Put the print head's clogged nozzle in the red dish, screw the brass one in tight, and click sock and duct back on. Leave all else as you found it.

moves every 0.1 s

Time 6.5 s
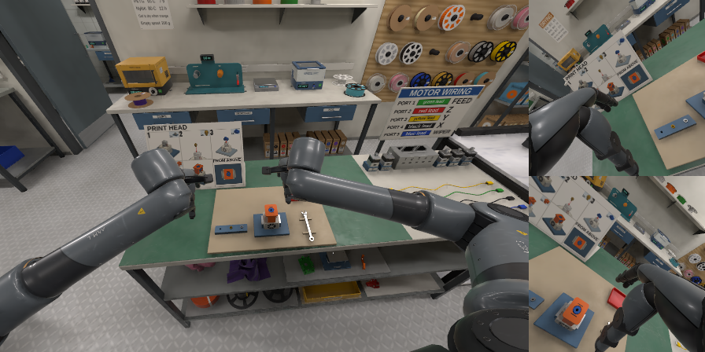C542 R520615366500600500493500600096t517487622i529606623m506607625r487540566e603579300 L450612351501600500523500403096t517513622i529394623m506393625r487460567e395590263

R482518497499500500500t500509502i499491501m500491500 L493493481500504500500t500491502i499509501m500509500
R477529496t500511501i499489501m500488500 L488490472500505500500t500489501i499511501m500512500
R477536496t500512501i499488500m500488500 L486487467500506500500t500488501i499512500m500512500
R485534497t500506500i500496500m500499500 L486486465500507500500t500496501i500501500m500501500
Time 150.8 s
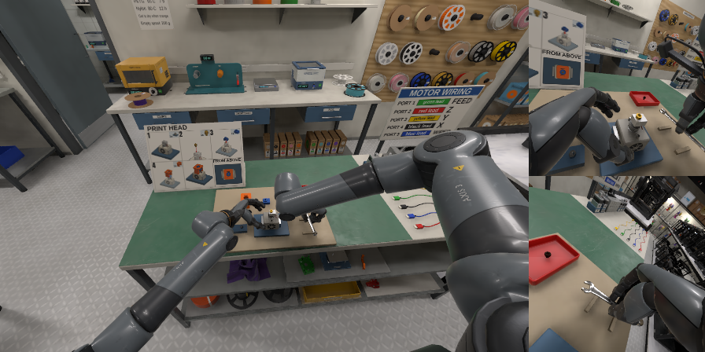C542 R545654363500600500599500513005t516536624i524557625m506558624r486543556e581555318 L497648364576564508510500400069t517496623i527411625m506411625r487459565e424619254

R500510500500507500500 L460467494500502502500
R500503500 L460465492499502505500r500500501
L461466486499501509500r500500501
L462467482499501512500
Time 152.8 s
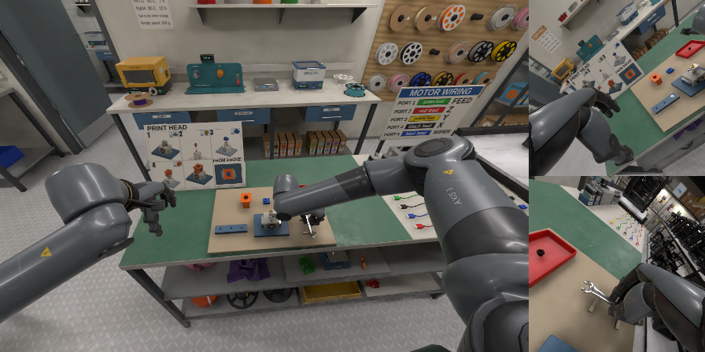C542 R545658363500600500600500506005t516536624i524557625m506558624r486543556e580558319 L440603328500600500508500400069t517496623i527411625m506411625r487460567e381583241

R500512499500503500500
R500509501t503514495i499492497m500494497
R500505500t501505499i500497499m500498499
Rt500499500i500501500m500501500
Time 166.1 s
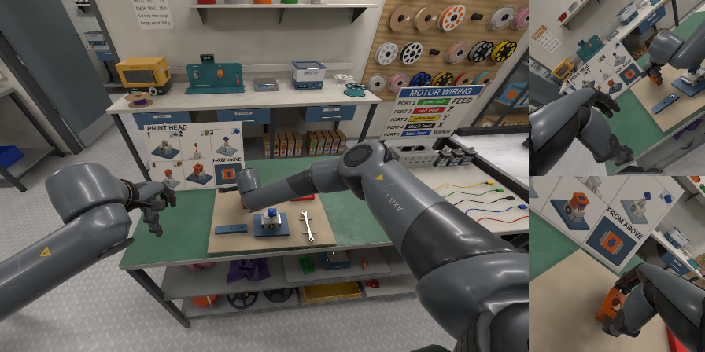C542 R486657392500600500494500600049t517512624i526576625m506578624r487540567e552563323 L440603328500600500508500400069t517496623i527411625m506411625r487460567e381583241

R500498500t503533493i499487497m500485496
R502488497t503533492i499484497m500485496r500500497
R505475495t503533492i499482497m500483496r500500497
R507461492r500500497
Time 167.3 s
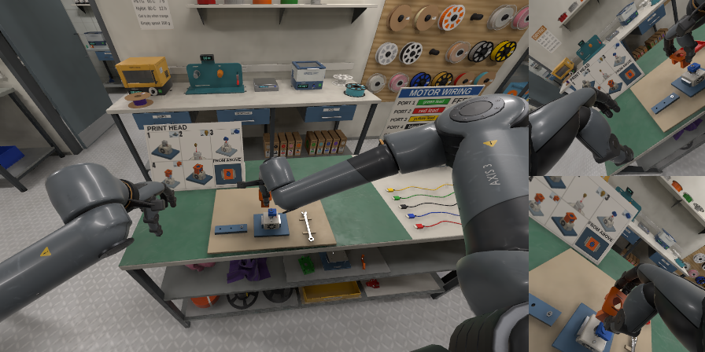C542 R506630369499600501495499600045t516515623i526576625m506576624r487541557e584539316 L440603328500600500508500400069t517496623i527411625m506411625r487460567e381583241

R515507482e516500492
R507506492
R502503498
hold
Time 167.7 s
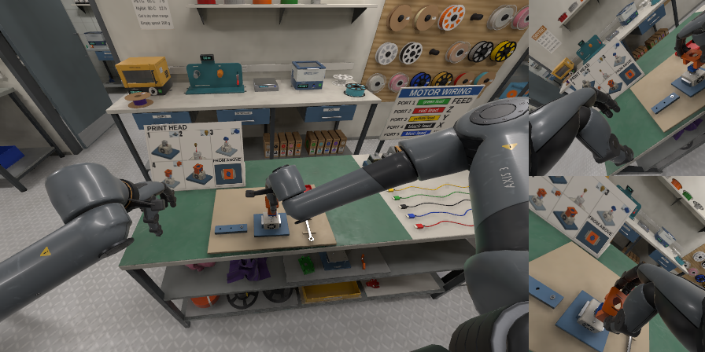C542 R511632364499600500495500600045t516515623i526576625m506576624r487542557e588539314 L440603328500600500508500400069t517496623i527411625m506411625r487460567e381583241

hold
R500508501500500499500
R499518503500499498500
R499522502
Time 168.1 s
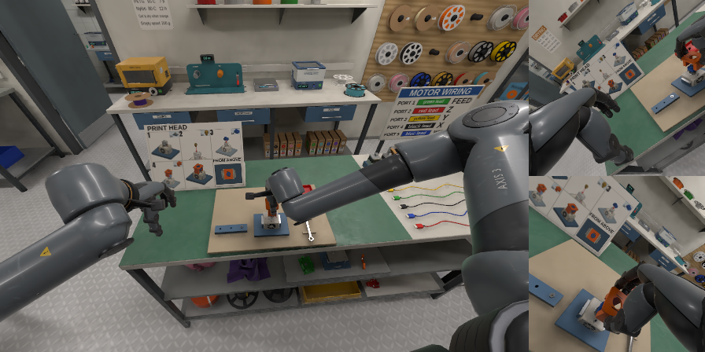C542 R510636364500600500494500600045t516515623i526576625m506576624r487542557e587542315 L440603328500600500508500400069t517496623i527411625m506411625r487460567e381583241

R500520501500500499500
R500511500t505533492r500501499
hold
R500500499
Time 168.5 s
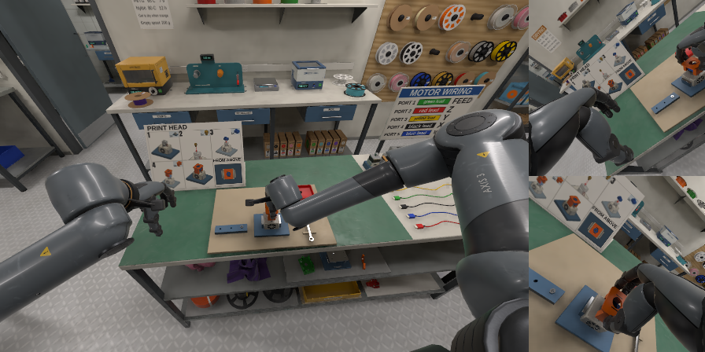C542 R511641365501600500494500600045t517515624i526576625m506576624r486543556e585545316 L440603328500600500508500400069t517496623i527411625m506411625r487460567e381583240

R500500499
hold
R500502500500499500500
R500505500499498500500
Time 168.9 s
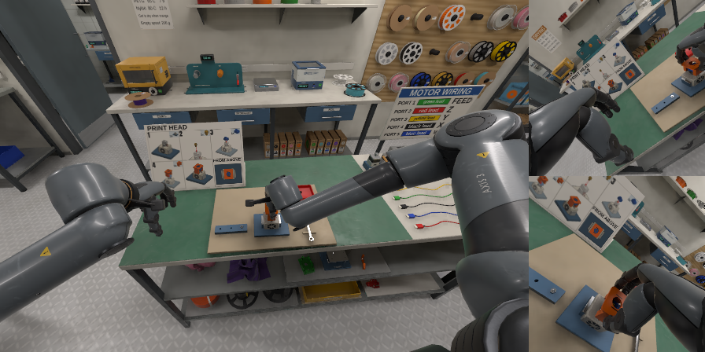C542 R511641364501600500493500600045t517515624i526576625m506576624r486543556e585545316 L440603328500600500508500400069t517496623i527411625m506411625r487460567e381583241

R500507499
R500507499
R500508500
R500508500
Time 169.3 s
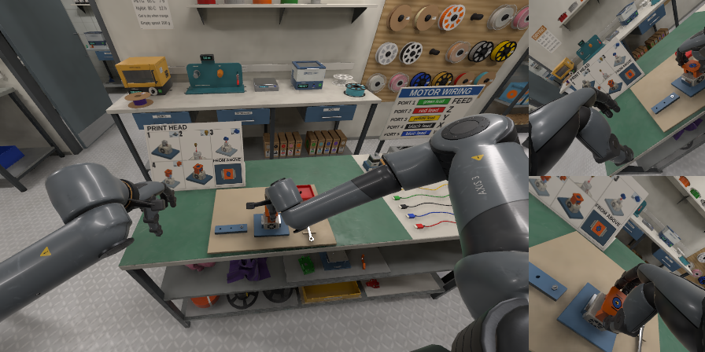C542 R511644365502600499492501600045t517515624i526576625m506576624r486543556e585547317 L440603328500600500508500400069t517496623i527411625m506411625r487460567e381583241

R500506499
hold
R500503499e497497501
R500501499e499497500
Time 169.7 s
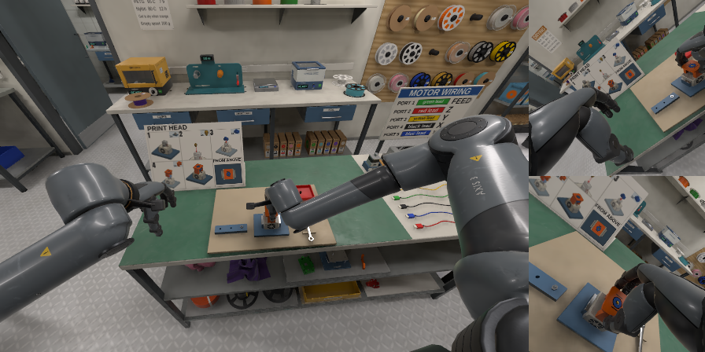C542 R511644365501600500492501600045t517515624i526577625m506576624r486543556e584547317 L440603328500600500508500400069t517496623i527411625m506411625r487460567e381583241

R500499499e499498500
R500498499e500498500
Re500499500
hold
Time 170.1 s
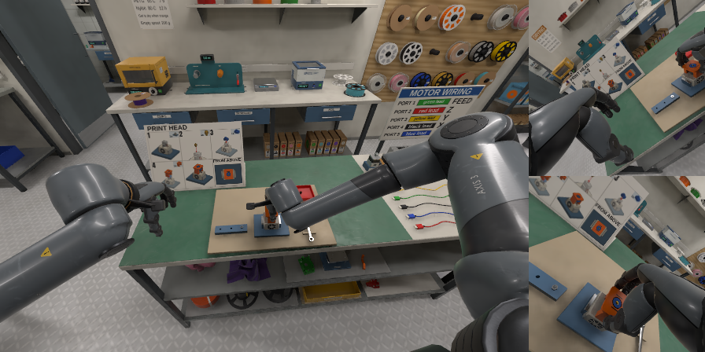C542 R511644364502600499492501600045t517515624i526577625m506576624r486543556e584546316 L440603328500600500508500400069t517496623i527411625m506411625r487460567e381583240

hold
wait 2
Rt501517497i499491499m500492498
R500499499t500499500i500499500m500499500
Ri500501500m500501500
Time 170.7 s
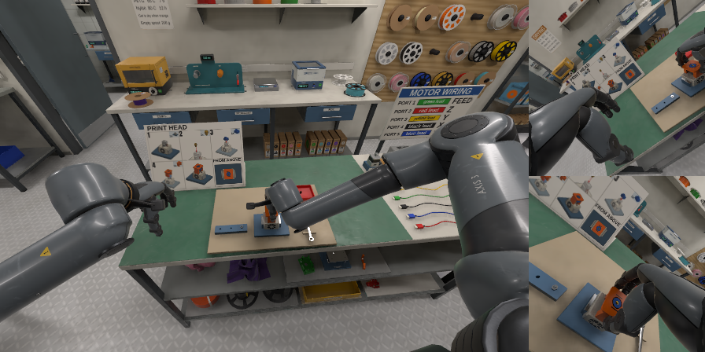C542 R511644364501600499492501600048t517513624i526578625m506577625r486543556e585546316 L440603328500600500508500400069t517496623i527411625m506411625r487460567e381583240

Rt500499500i500501500m500501500
Rt500499500i500502500m500502500
R500498499t500498500i500502500m500502500
R501487499t500492500i501508500m500508500r500499504
R502478499t500492500i501511500m500511500r500497506
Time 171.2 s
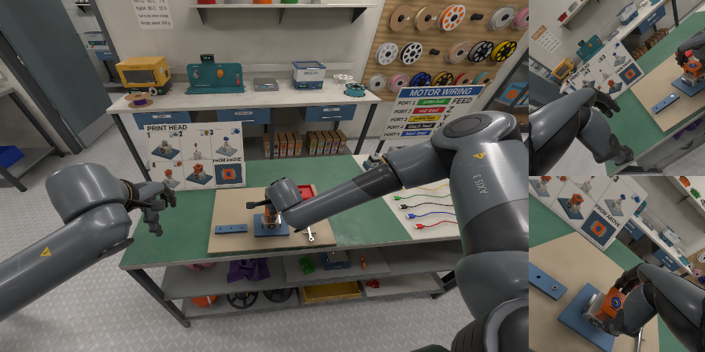C542 R511642364501600499492501600055t517510624i527582625m506581625r486543557e585545316 L440603328500600500508500400069t517496623i527411625m506411625r487460567e381583240

R501483499t500494500i501507500m500508500r500497507e513502494
R501493499t500498500m500503500r500499506e515522494
Ri500499500r500500505e514530494
Rm500499500e513533493
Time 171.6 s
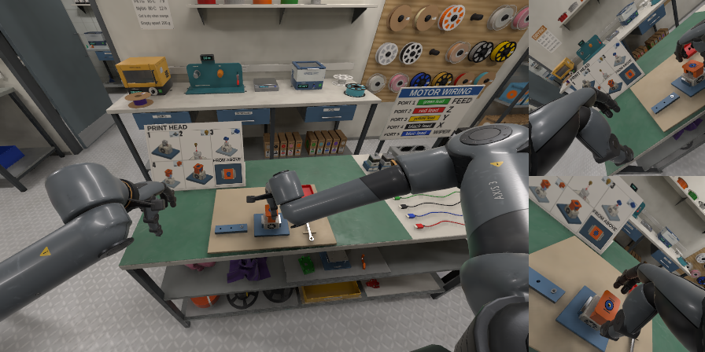C542 R511637364502600499492501600068t517505624i527589625m506589625r487540565e591551314 L440603328500600500508500400069t517496623i527411625m506411625r487460567e381583241

Re512533492
R500500500e510534491
R500499500501500500500e508534490
Re506535489
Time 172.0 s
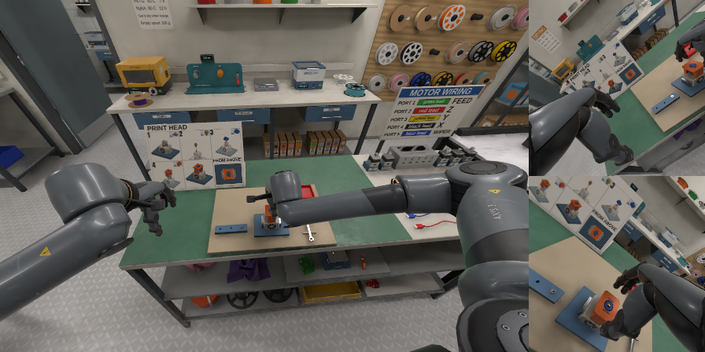C542 R511637364502600499492501600067t517505624i527588625m506588625r487540566e596565310 L440603328500600500508500400069t517496623i527411625m506411625r487460567e381583241

R501500501e504536488
Re501537487
Re499537486
Re495539485
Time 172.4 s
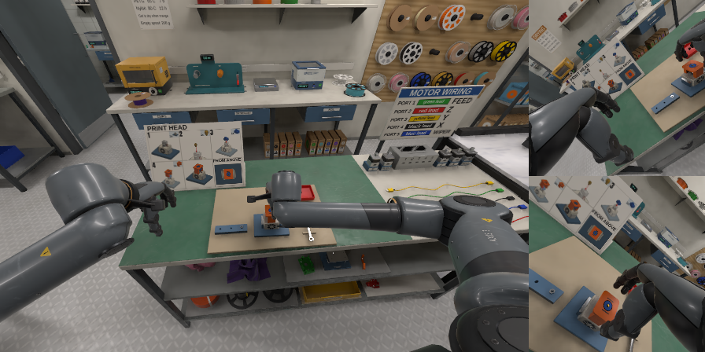C542 R511637364502600499492501600067t517505624i527588625m506588625r487540566e596581304 L440603328500600500508500400069t517496623i527411625m506411625r487460567e381583240

R501500499e493540483
R501500500500501500500e490540481
Re486539480
R501501500e482538479
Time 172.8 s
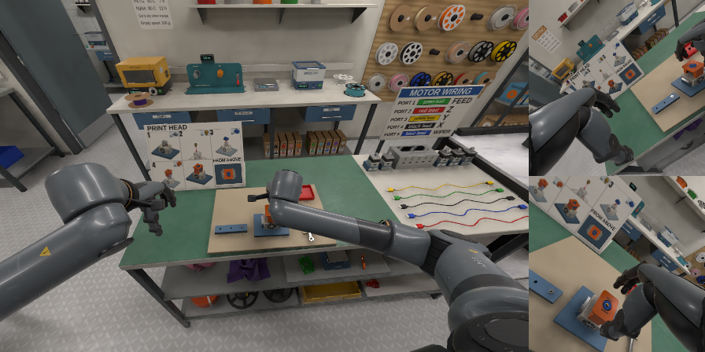C542 R511637364501600499492501600067t517505624i527588625m506588625r487540566e592598296 L440603328500600500508500400069t517496623i527411625m506411625r487460567e381583241

Re479537478
Re475535477
R500500500e471533477
R501501500e468530477
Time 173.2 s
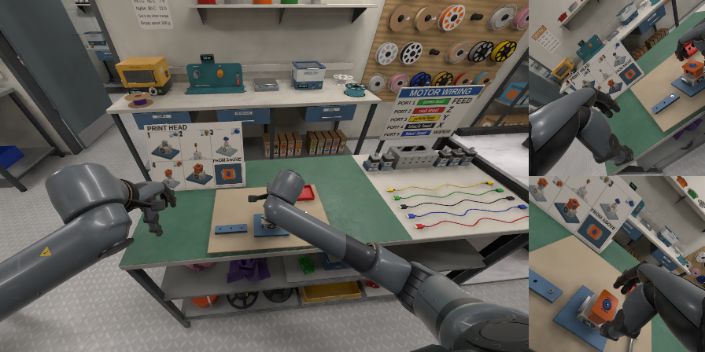C542 R511637364501600499492501600067t517505624i527588625m506588625r487540566e582613286 L440603328500600500508500400069t517496623i527411625m506411625r487460567e381583241

Re465527476
Re463523476
R502498498500501499500t500497500i500503500m500504500e464518478
R512485489t500491500i501509500m500509500e483510482
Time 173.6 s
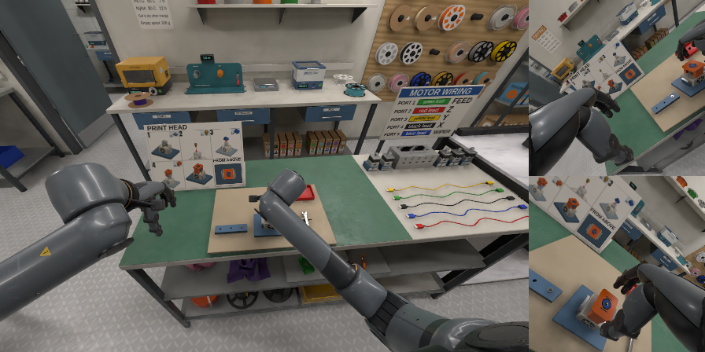C542 R511637364501600499492501600068t517504624i527589625m506589625r487540566e566623276 L440603328500600500508500400069t517496623i527411625m506411625r487460567e381583241

R522470479t500486499i501514499m500514500e503504487
R530465472t500485498i501514498m500515500
R533467469i501509498
R533469469
